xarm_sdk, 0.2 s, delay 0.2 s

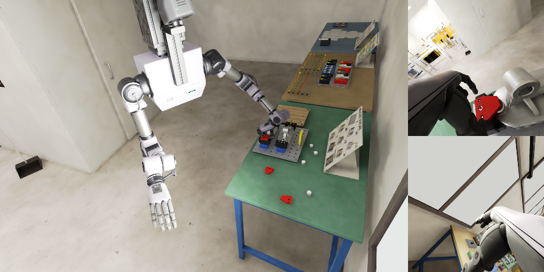R 535 -313 405, 51 -19 -84, 85 -7 53, 96, tips 15 -12 123, 26 105 124, 5 106 125, -16 106 122, -40 102 103. L 75 550 97, -4 0 -100, 75 66 -3, 35, tips 15 -13 115, 24 -80 118, 5 -45 63, -12 -43 55, -28 -40 51. Base. Camera 1093 -365 1152, -73 32 -60, 49 86 -13
right.set_servo_cartesian([534.5, -312.7, 404.7, 147.8, 7.1, 80.9])
right.set_gripper_position(850)
right.move_thumb(15.0, -12.1, 123.1)
right.move_index(25.9, 105.4, 124.4)
right.move_middle(5.0, 106.3, 125.3)
right.move_ring(-16.1, 106.2, 121.7)
right.move_little(-39.7, 102.0, 103.2)
left.set_servo_cartesian([74.5, 549.8, 97.1, -178.2, -1.7, 131.2])
left.set_gripper_position(311)
left.move_thumb(14.8, -12.5, 115.2)
left.move_index(23.7, -80.2, 117.6)
left.move_middle(5.0, -45.2, 62.8)
left.move_ring(-11.8, -43.2, 55.4)
left.move_little(-27.8, -40.2, 50.9)
base.move(0.0, 0.0, 0.0)

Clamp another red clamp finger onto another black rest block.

right.set_servo_cartesian([534.8, -313.1, 405.2, 147.8, 7.2, 80.8])
left.set_servo_cartesian([123.2, 498.3, 107.3, -178.3, -1.4, 146.2])
left.set_gripper_position(331)
left.move_thumb(14.8, -11.4, 116.0)
left.move_index(23.7, -82.4, 116.9)
left.move_middle(5.0, -43.9, 73.2)
left.move_ring(-11.5, -40.1, 64.9)
left.move_little(-27.4, -37.8, 59.0)
base.move(-0.1, 0.1, 0.0)
